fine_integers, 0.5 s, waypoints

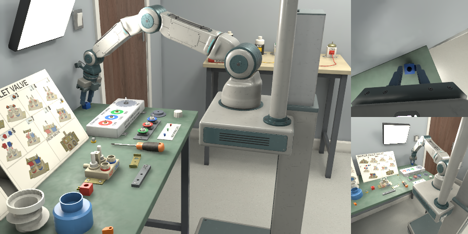R 780 -133 36, 30 -7 -95, -26 -97 -1, 37. Base. Camera -77 1350 603, 26 -90 -36, -96 -28 0
78048,-13338,3578,30466,-4026,4806,3672,0,0,0

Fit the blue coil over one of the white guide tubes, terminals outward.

78069,-13310,2280,30467,-4026,4813,3672,-1,0,0
